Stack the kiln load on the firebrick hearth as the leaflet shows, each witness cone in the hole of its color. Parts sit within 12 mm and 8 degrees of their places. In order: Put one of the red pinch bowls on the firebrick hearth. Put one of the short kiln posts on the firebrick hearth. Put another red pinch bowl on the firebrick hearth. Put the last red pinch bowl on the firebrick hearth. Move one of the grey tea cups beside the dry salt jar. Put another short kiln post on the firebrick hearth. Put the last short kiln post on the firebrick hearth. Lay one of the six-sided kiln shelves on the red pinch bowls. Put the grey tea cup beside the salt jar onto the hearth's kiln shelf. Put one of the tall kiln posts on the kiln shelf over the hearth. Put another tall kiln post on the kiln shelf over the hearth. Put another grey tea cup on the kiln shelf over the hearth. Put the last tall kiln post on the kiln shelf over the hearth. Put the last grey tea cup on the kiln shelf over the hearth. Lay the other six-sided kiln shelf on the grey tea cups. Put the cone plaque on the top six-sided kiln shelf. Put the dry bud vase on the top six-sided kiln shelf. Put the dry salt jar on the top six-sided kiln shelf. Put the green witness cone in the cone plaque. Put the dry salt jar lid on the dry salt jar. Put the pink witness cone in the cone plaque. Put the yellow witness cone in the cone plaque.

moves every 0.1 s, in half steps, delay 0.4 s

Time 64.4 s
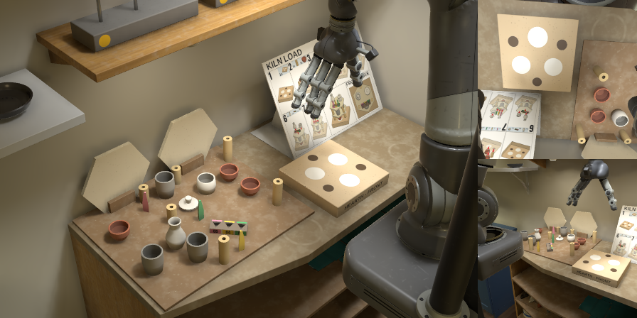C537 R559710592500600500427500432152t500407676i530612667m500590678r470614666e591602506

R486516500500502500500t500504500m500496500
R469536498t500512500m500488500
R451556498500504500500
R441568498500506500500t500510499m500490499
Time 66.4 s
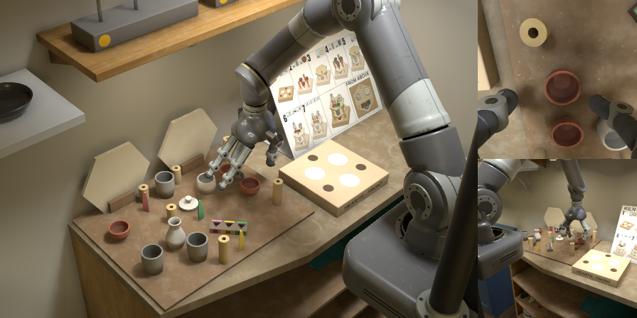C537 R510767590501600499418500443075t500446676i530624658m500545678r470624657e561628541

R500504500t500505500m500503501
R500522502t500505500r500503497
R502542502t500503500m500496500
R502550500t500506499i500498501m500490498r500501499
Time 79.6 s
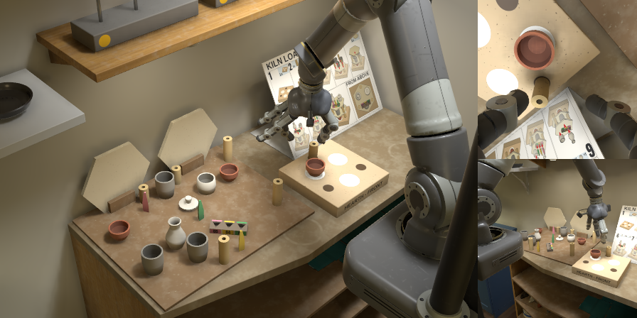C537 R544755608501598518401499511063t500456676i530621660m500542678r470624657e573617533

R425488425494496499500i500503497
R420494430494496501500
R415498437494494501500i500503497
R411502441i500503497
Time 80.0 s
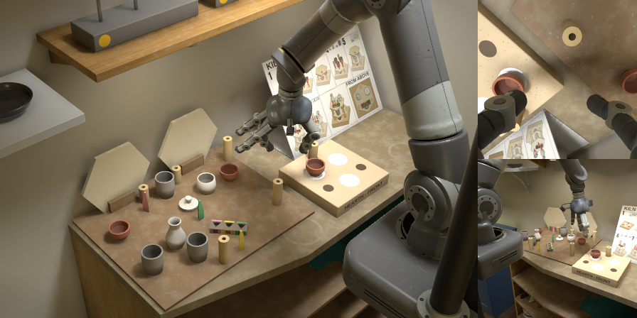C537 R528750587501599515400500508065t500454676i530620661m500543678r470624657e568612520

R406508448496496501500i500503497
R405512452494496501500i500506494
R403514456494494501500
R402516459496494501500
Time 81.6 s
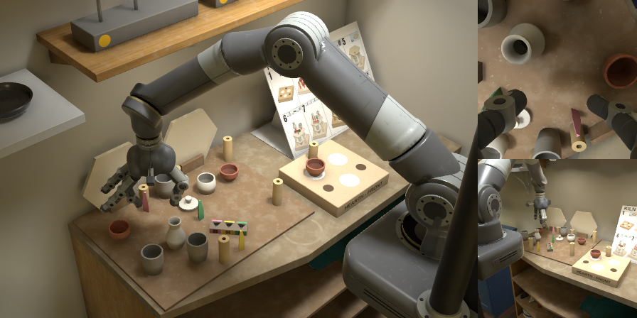C537 R444763549501600502400501495065t500454676i530619662m500543678r470624657e523644518

R469508496
hold
hold
hold
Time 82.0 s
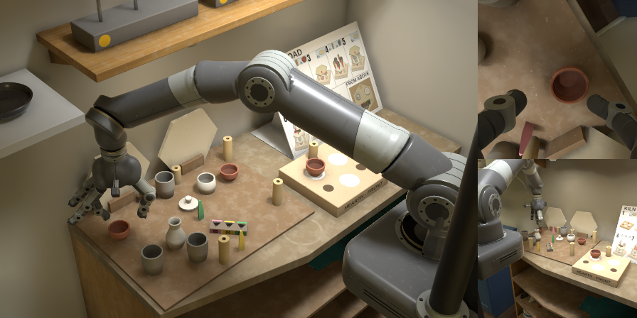C537 R428769546501600500400501493065t500454676i530619662m500543678r470624657e514659517

hold
hold
R500522500t500502500m500497500
R500544500t500505500i500504497m500493499r500496503
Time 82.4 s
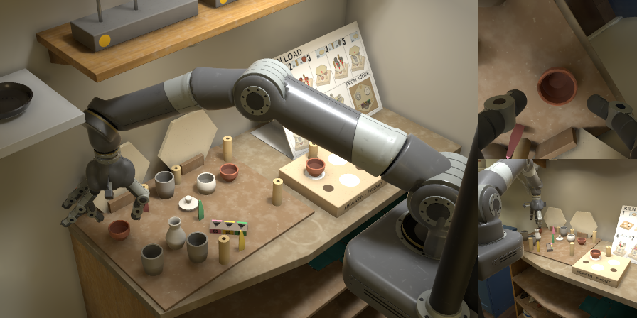C537 R425769546500600500400500493065t500454676i530619662m500543678r470624657e512663517

R500554500t500502500i500506495m500498500r500499500
R500546502t500505499i500503497m500493499r500497502
R502528500t500505500i500503497m500496501r500503498
R502512500
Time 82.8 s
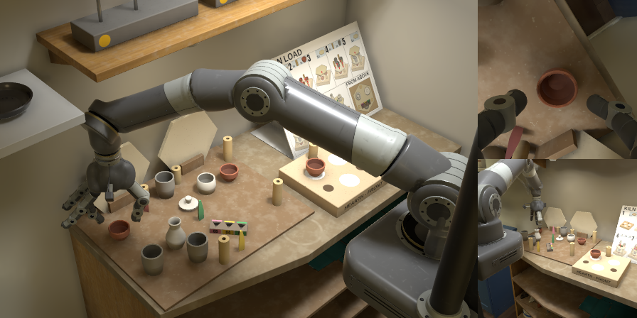C537 R426774546501600500400501493061t500456676i530619662m500540678r470623658e511666517

Rt500504501m500497501
Rt500500501m500499500
Rt500503500i500499501m500494499r500499501
Rt500506498i500493506m500489497r500496504
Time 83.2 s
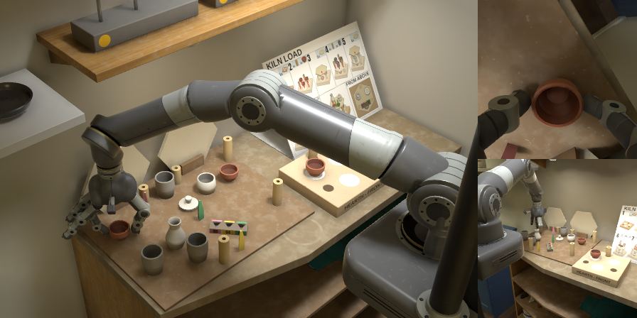C537 R426781546500600500400500493051t500461675i530624658m500535678r470625657e510669518

Rt500509498m500486497r500491507
R500496500i500492506m500488497r500491507
R500482500t500509498i500492506m500487497r500492506
R500466500i500492506r500492506
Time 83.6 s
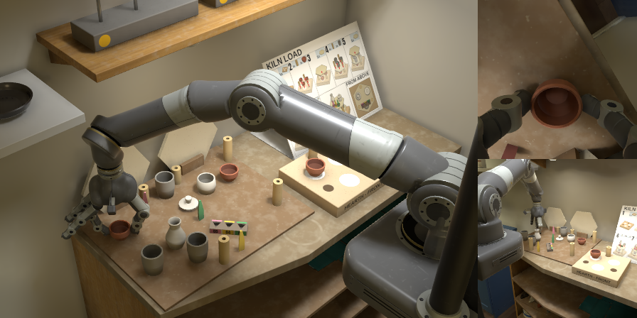C537 R426781546500600500400500493048t500462676i530624658m500533678r470624657e510669518

R500458500i500492505r500492505
R500460500i500492505r500492505
R500476500i500492505r500492505
Ri500492505r500492505
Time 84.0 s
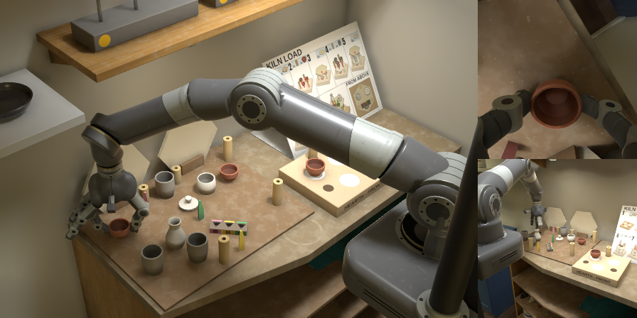C537 R425778546500600500400500493045t500463676i530614665m500532678r470614666e510668518

Ri500492504r500493504
hold
R502494502
R509476505i500496501r500498500
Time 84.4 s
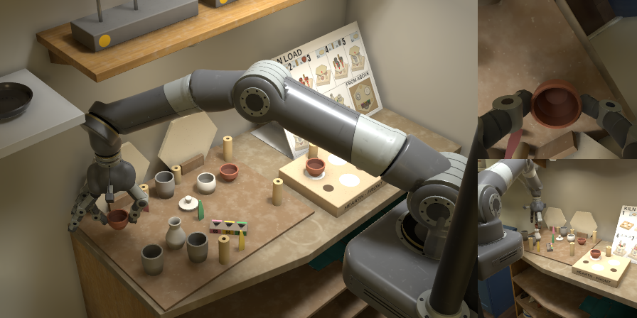C537 R426772546500600500400500493045t500463675i530603673m500532678r470603673e512664517

R519460509500504500500
R551460521500512500500i500498501r500498501
R583470533500518500500r500497501
R600478539498520500500
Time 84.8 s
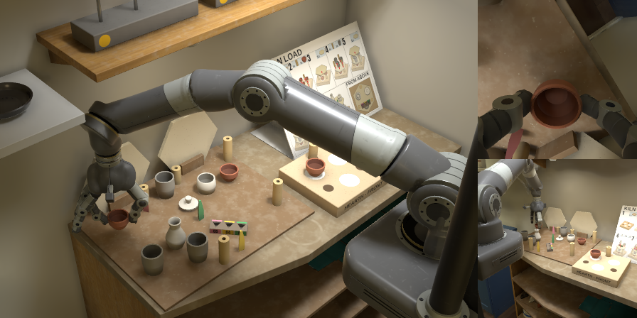C537 R426770546500600500400500493045t500463675i530596675m500532678r470598675e512662517

R602480541498522500500
R600480541500522498500
R600480541500522498500
R600482541500520498500
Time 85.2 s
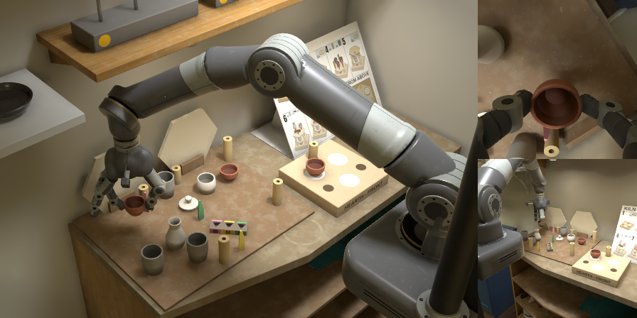C537 R442763553500600500400500505045t500463675i530595676m500532678r470594676e522646520

R601482543500520498500
R599484545500520498500
R599484545500520498500
R599486545500518498500
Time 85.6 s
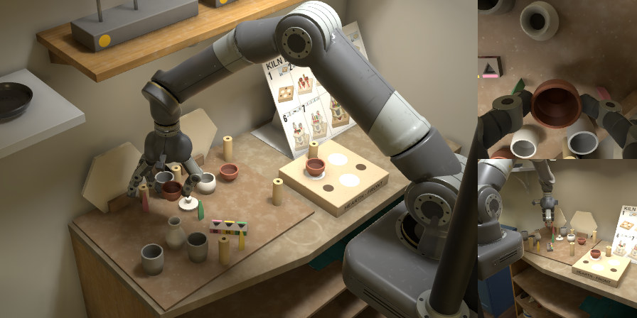C537 R464759562499600500402499521045t500463675i530595676m500532678r470594676e535633522

R599486547500518498500
R597488549500518498500
R597488549498516500500
R597488549500516500500
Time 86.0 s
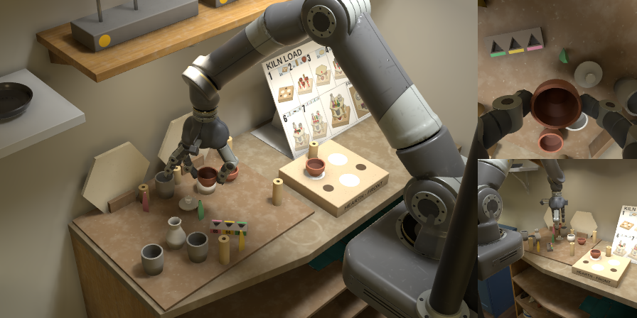C537 R483756571500600500406500534045t500463675i530595676m500532678r470594676e544626524

R598488551500516498500
R596490552500516498500
R596492552500516498500
R598492553500514500500
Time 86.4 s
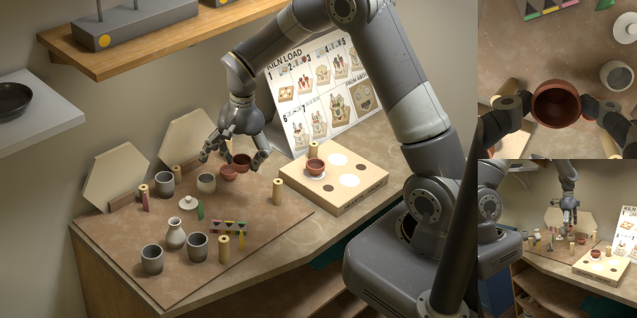C537 R505753582500600500411500546045t500463675i530595676m500532678r470594676e555621526

R596490554500514500500
R596490554500514498500
R596492552500516498500
R596492552500516498500
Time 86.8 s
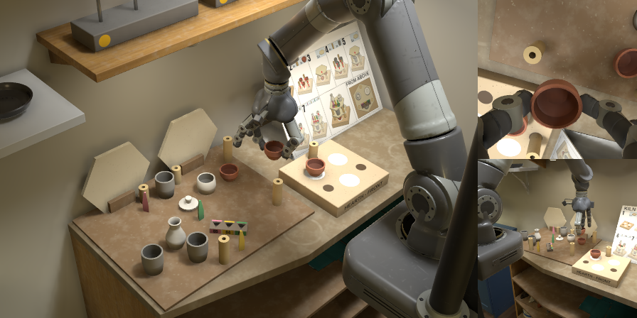C537 R529751595500600500418500557045t500463675i530595676m500532678r470594676e566617530

R596492554500514500500
R596498554502514500500
R591514548502514500500
R568548537500510500500
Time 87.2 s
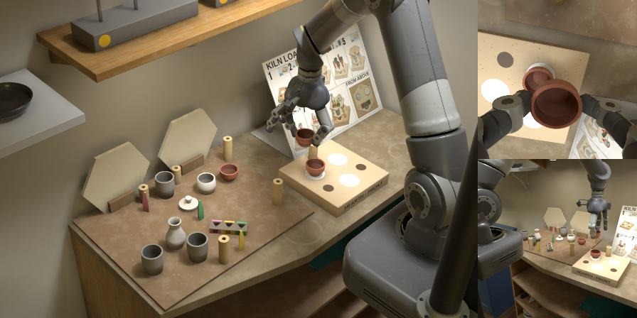C537 R550749606501600499425501566045t500463675i530594676m500532678r470594676e574618534

R544580524500506498500
R520594511e490546548
R504588501502502500500e487542540
R498564498
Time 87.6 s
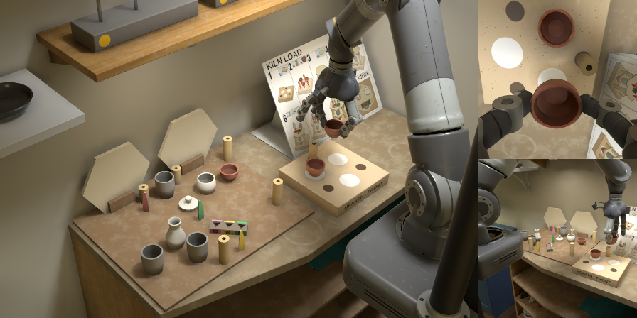C537 R569753617500600500432500573045t500463675i530595676m500532678r470594676e580622541

R498540498t500507499m500490498
Rt500502500m500497500
Rt500499500m500501500
Rt500498500m500502500
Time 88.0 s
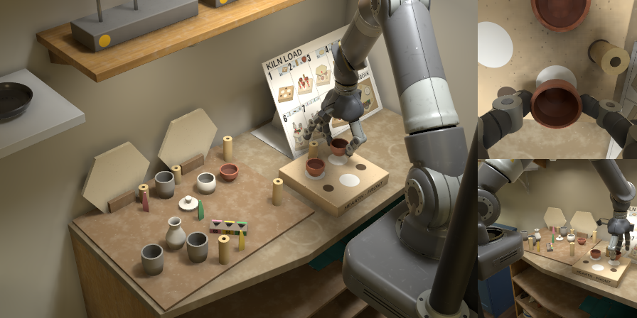C537 R571771618501600499433501574045t500463675i530594676m500532678r470594676e578631551

Rt500497500m500503500
Rt500496500m500504500
Rt500492500i500515492m500509500r500514493
Rt500494500i500517491r500520489
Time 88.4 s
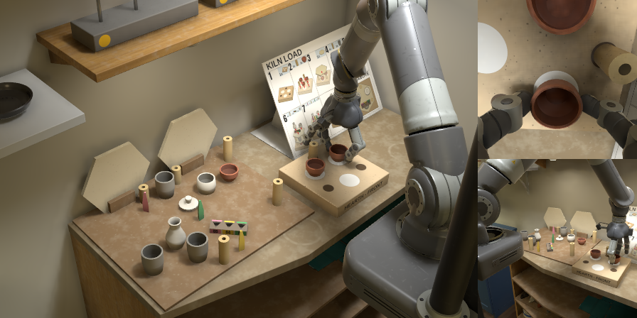C537 R571773618501600500433500574049t500462676i530594676m500534678r470594676e578632551

Ri500517490
R500496500i500516489r500515490
R500476500i500513490r500512491
R500452500i500509492r500509492
R490434497500508502500r500505495
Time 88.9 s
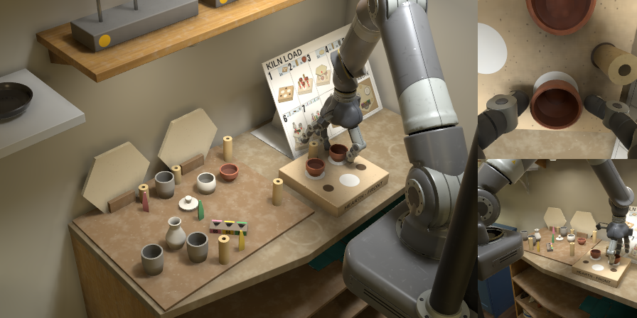C537 R571773618501600500433500574062t500456676i530606671m500541678r470605671e578632551

R479428495500520502500i500503498r500503497
R467446494500528502500r500502499
R461472493500534502500
R459490493501536504500
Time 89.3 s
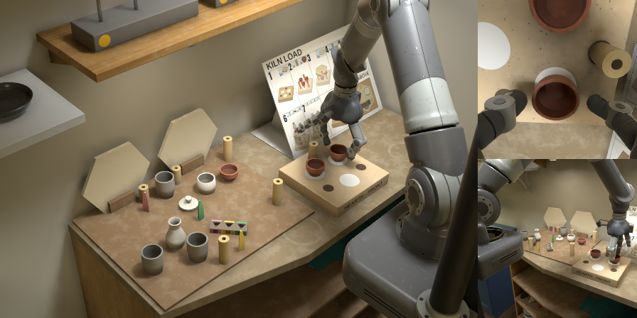C537 R571768618501600500433500574065t500455676i530622659m500543678r470621660e578629549

R461496493501536504500
R460502491503536504500
R458506491503536504500
R459506493503536504500
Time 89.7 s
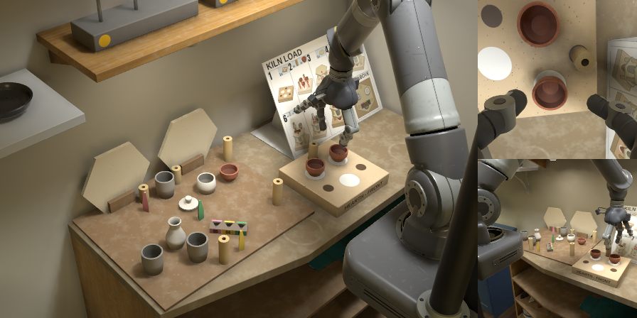C537 R563756617498600501452498588065t500455676i530625657m500543678r470625657e574623541

R459508493501536504500
R459508493503536504500
R459508493503536504500
R460508491503536504500
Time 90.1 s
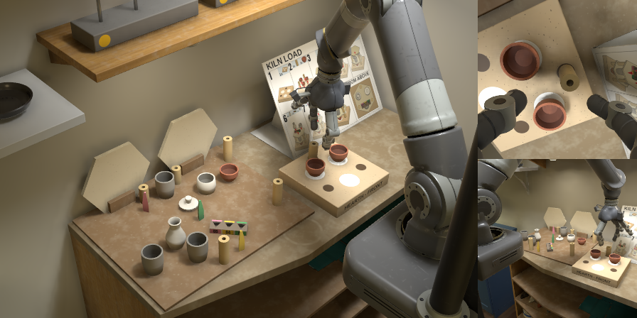C537 R555757615496600504479496598065t500455676i530625657m500543678r470625657e569623539

R460508491503534504500
R458508491502534502500
R458508491500536502500
R459508493503536504500
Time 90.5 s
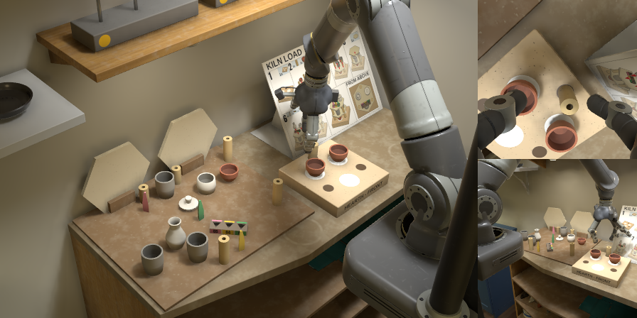C537 R546759614495600506507494600065t500455676i530625657m500543678r470625657e562624537

R459508493503536504500
R459508493503536504500
R459510493503536504500
R459508493503536504500
